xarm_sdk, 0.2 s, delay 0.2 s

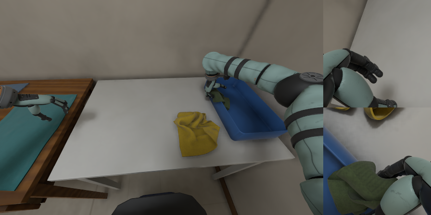R 613 -376 98, 0 -85 -53, 0 53 -85, 67, tips 12 -2 105, 17 79 107, 3 76 105. L 474 362 154, 0 -1 -100, -64 77 0, 41, tips 13 -12 105, 18 -66 106, 3 -66 105. Base. Head -6 37. Camera 187 -8 494, 65 -8 -76, -10 -100 2
right.set_servo_cartesian([613.0, -376.1, 97.8, -122.1, 0.0, 179.9])
right.set_gripper_position(706)
right.move_thumb(12.4, -1.9, 104.7)
right.move_index(17.4, 79.4, 107.0)
right.move_middle(3.5, 75.9, 105.3)
left.set_servo_cartesian([474.4, 361.6, 154.1, -179.8, -0.5, -140.4])
left.set_gripper_position(431)
left.move_thumb(12.8, -12.4, 104.5)
left.move_index(18.0, -65.9, 105.7)
left.move_middle(3.2, -65.9, 105.5)
base.move(0.0, 0.0, 0.0)
head.move(-5.7, 37.2)

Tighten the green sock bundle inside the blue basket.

right.set_servo_cartesian([613.4, -371.0, 103.8, -122.2, 0.0, 179.8])
right.set_gripper_position(649)
right.move_thumb(12.4, 4.1, 104.5)
right.move_index(17.5, 87.4, 105.0)
right.move_middle(3.5, 68.0, 105.4)
left.set_servo_cartesian([474.5, 361.8, 154.0, -179.8, -0.5, -140.4])
left.set_gripper_position(434)
left.move_thumb(12.9, -11.8, 104.3)
left.move_index(18.1, -65.9, 105.7)
left.move_middle(3.5, -66.2, 105.2)
base.move(0.1, 0.2, 0.0)
